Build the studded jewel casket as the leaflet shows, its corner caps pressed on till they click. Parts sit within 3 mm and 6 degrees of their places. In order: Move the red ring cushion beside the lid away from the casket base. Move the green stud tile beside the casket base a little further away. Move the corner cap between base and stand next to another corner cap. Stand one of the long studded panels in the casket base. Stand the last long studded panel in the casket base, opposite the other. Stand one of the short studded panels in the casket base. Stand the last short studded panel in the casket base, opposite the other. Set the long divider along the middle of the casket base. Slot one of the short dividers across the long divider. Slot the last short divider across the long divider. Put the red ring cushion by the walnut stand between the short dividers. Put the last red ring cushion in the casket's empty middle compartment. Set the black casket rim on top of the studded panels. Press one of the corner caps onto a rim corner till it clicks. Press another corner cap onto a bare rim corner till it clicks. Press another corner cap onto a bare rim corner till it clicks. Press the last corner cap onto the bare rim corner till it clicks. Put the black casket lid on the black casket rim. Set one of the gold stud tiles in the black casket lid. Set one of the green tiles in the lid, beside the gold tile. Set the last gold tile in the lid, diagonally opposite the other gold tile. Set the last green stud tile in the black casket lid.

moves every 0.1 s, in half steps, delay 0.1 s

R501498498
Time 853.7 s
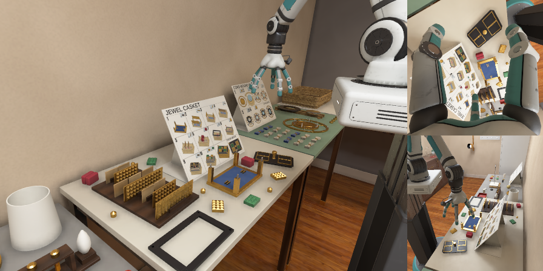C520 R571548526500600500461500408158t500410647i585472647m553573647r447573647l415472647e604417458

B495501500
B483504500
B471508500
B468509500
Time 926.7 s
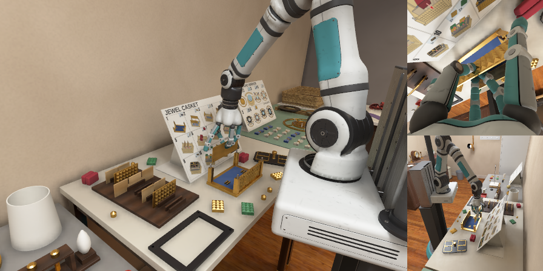C520 R524597479498600503577503437005t500489646i595469643m507508647r494508646l411471645e565464416

R503518499t503519487
R501516498502500501500t503519487
R501512498502500501500t503519487r507483488
R503510499t503519487
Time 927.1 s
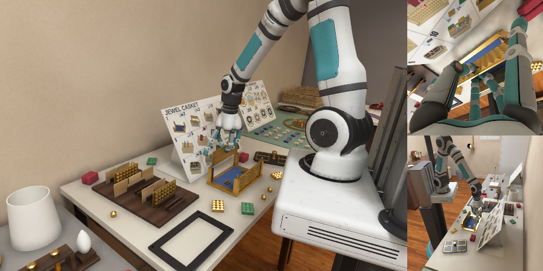C520 R524601479497600503577504437005t500489646i595469643m507508647r494508646l411471645e564465418

R503510499t503519487
R503508499t503519487
Rt503519487
Rt503519488
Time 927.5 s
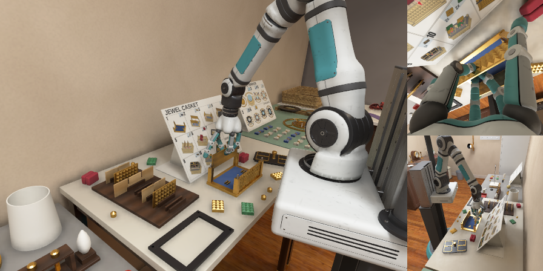C520 R524603479497600503577504437005t500489646i595469643m507508647r494508646l411471645e563465420

Rt503519488
Rt503519488
R501504498t503519487
R501516498t503520487
R503534499t503519487r507483489
R503550499t503519487
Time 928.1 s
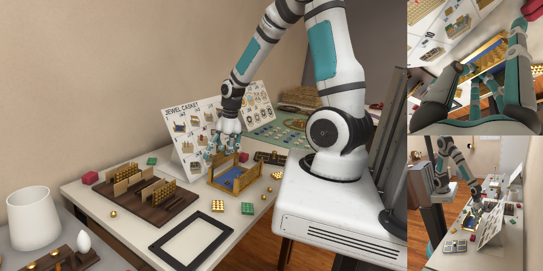C520 R524607479497600503577504437005t500489647i595469643m507508646r494508646l411471645e562467422

R503550499t503519487
R503534499t503519487
R503516499t503519487
Rt503519487
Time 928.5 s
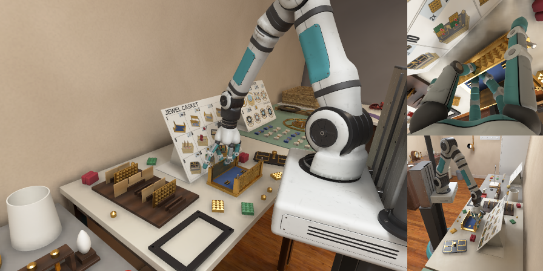C520 R524616479497600503577504437005t500489646i595469643m506508646r494508647l411471645e558470428

Rt503519487
R501498498t503519487
Rt503519487
Rt502510495i503499498m497493496r504491495
Rt500500501i501500500m500499500r500499500
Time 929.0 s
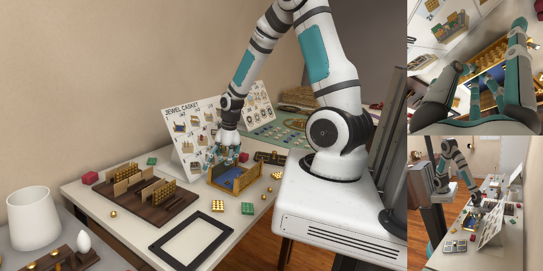C520 R524616479497600503577504437005t500489647i595469643m507508647r494508647l411471645e558470428

Rt500499500m500501500r499500500
Rm500501500r499501500
Rt500500498m500501499
R503500499t500500499m501501499r499501499l498499499
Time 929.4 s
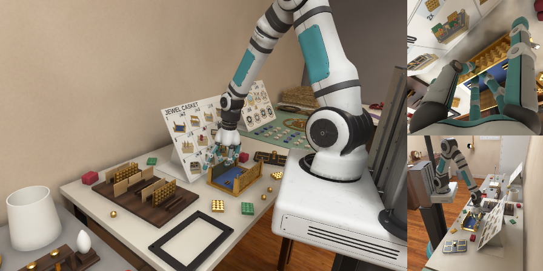C520 R524616479497600503577504437009t500486647i595469643m508509647r493509647l411471645e558470428

Rt500496499i504499497m503504499r497505499l494498497
Rt500495499i510497493m503505500r496506499l487496492
Rt500496500i513496490r497505500l485495491
Rt500499501i512496490r499502501l485495490
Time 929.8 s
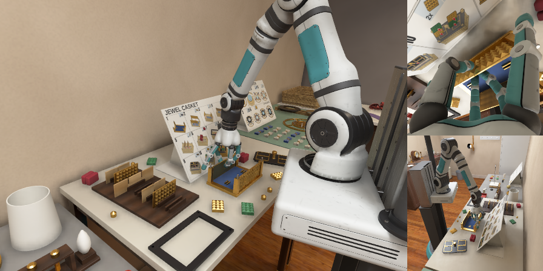C520 R524616479497600503577504437019t500482646i603467637m510513646r489514646l399468639e558470428

Ri508497493l490496492
Rt500501500i505498495l494498495
Ri503499497l496499496
hold
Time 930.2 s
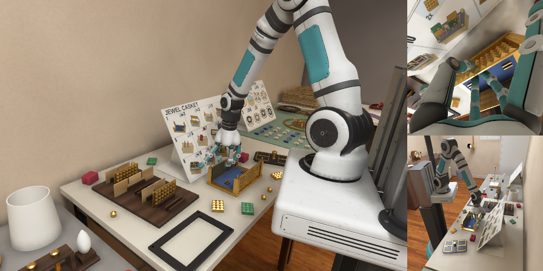C520 R524616479497600503577504437020t500482647i611464630m511514646r489515647l389464631e558470428

Rl498499498
R500492500
R500478500
R500454496500496500500
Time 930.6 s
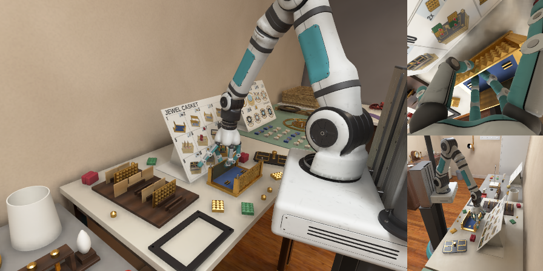C520 R524614479497600503577504437020t500482647i612464629m511514646r489514647l387463629e559469427

R498428487500486500500
R488428473500464500500t500499500m501501500r499501500
R476452453500438500500
R470478438498422499500t500499500
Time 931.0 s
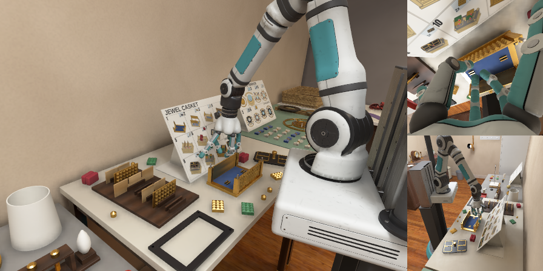C520 R520601472496600503594504466021t500482647i612464629m511515646r489515647l387463629e564464416

R468490434498416499500
R467496436498414499500
R468496437498414499500
R466496438498414499500
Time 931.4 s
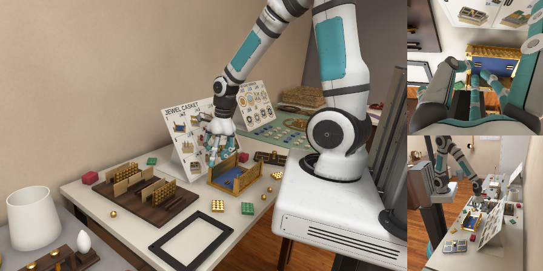C520 R514600460497600500598503521022t500481647i612464629m511515647r489515647l387463629e564463410

R462496440500414500500
R460496444500414500500
R458496447500416500500
R453494452498416499500
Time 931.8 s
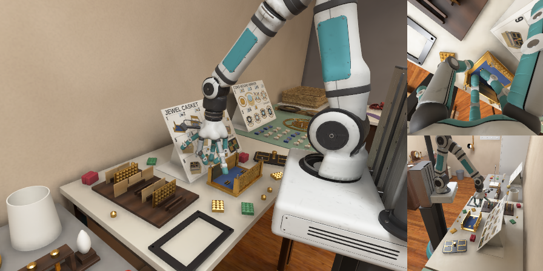C520 R504599446498600499560502580022t500481647i612464629m512515647r489515647l387463629e563462406

R450494454498414499500
R445496459500414500500
R441496461500416500500
R441496463500416500500
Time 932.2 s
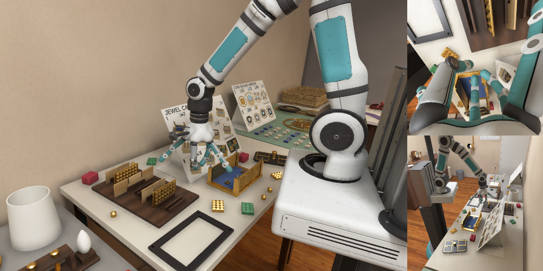C520 R492598437501600499501501600022t500481647i612464629m512515647r489515647l387463629e557464405

R439496466499414502500
R438496468499414502500
R438494468499414502500
R441502470501420503500
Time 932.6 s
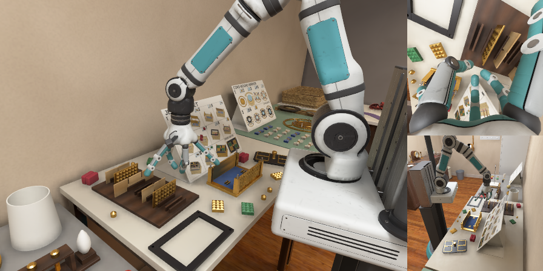C520 R479598430501600499447501585022t500481647i612464629m512515647r489515647l387463629e549466404

R446518473501428503500
R460530481500446500500
R480532491500472500500
R496524498499490502500
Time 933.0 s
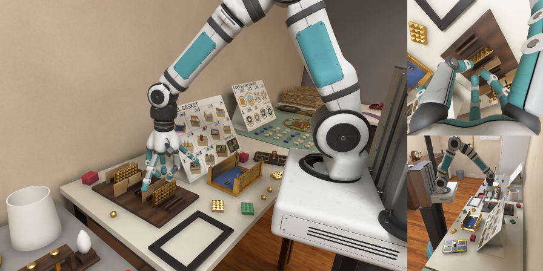C520 R470603426501600500418501558022t500481647i612464629m512515647r489515647l387463629e541470405

hold
hold
hold
hold
hold
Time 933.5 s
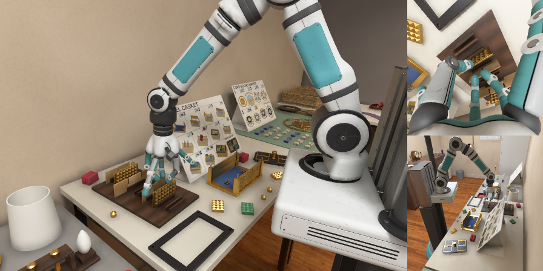C520 R471605426500600500418500557022t500481647i612464629m512515647r489515647l387463629e540470405

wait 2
R502508501
R502520501
R502538501
R502546501
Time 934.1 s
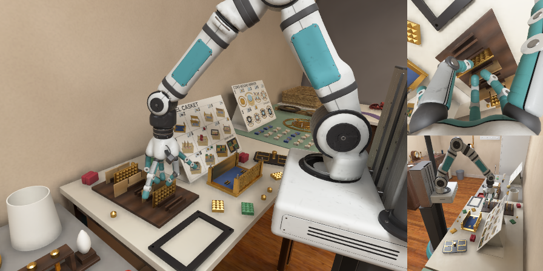C520 R470609426500600500418500557022t500481647i612464629m512515647r489515647l387463629e537472406

R502540501
R502526501
R503512499
hold
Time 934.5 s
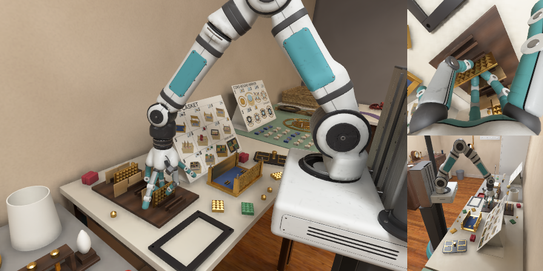C520 R470616426500600500418500557022t500481647i612464629m512515647r489515647l387463629e533475407

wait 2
Rt500502500m499499500r502498500
Rt500505500m497496500r504496500
Rt500505500r504495500
Rt500505500m497496500r504495499
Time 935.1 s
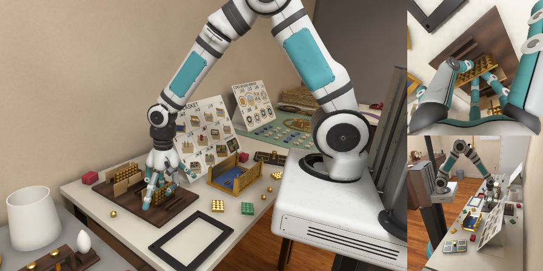C520 R470616426500600500418500557015t500485647i612464629m510513647r491512647l387463629e533475407

Rt500505500m497496500r504495499
Rt500505500m496496500r501499499
R504498502t500500499m496495500
Rt500507496i499500501m496494496r504493496l501500501
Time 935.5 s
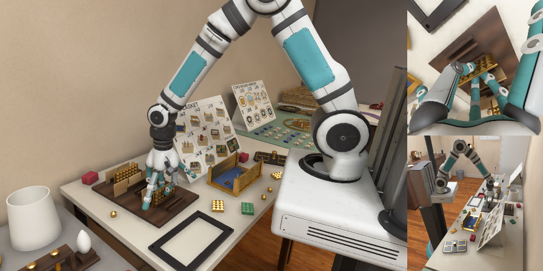C520 R470616426500600500418500557009t500488647i612464629m507510648r493511647l387463629e533475407

Rt500514491i497501503m493489491r508488493l504501504
Rt500520487i494502505m490486487r511485489l507502506
Ri494502505l507503506
Ri494502505m491487490l506502505
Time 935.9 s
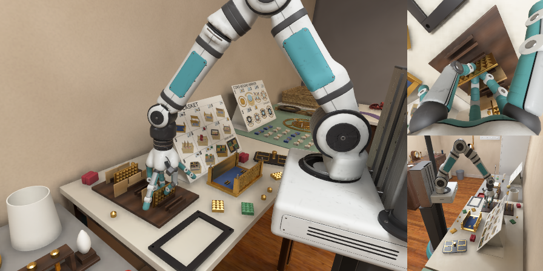C520 R471616426500600500418500557005t500490646i608465633m506509646r494509646l392465634e533475407

Ri494502505l506502505
Ri494502504l506502504
Ri494502504r509486490
R502494501i493502504l503501502
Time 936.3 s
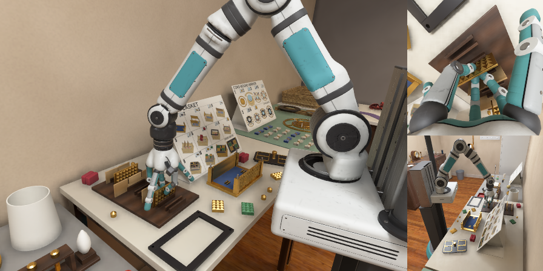C520 R471616426500600500418500557005t500490646i601467638m506509646r494509646l400467639e533475407

R502484501i493502504m491486490l505502503
R504466502500502500500i493502504l506502503
R509436505500508500500i494502503m492486490l504501502
R521414512500520500500i495502503l504501502
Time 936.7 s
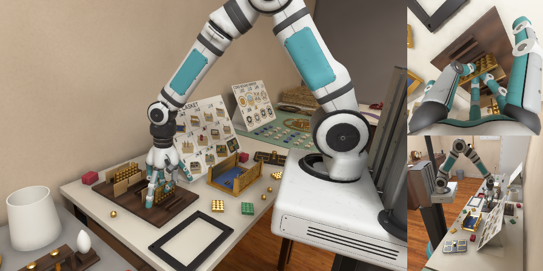C520 R471609426500600500419500559005t500490646i592470643m507509646r494509646l406469643e538472406

R551424528500546500500l504501502
R579450543500572500500
R591466550500584500500
R593472551500588500500
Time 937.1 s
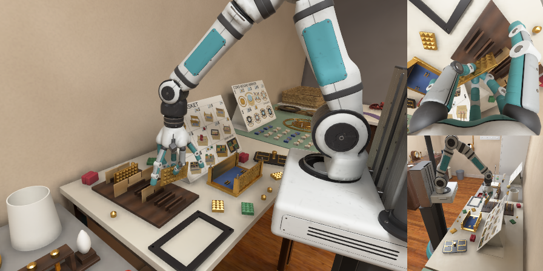C520 R483598433500600500447500585005t500490646i589471645m507508646r494509646l409470645e554465405

R593474551501588498500
R593474551501588498500
R594474549501586498500
R594478549500586500500
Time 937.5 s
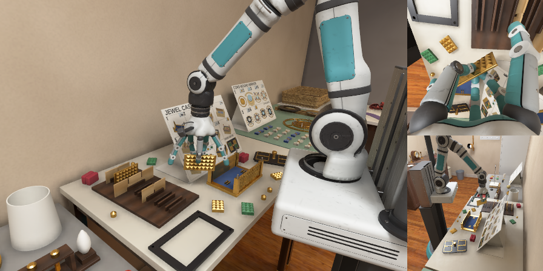C520 R502593443499600500510500600005t500490646i589471645m507508646r494509646l410470645e567461402

R584492546501580498500r508485490l501501500
R572508539501566498500
R543522526501540498500
R518526512501516498500
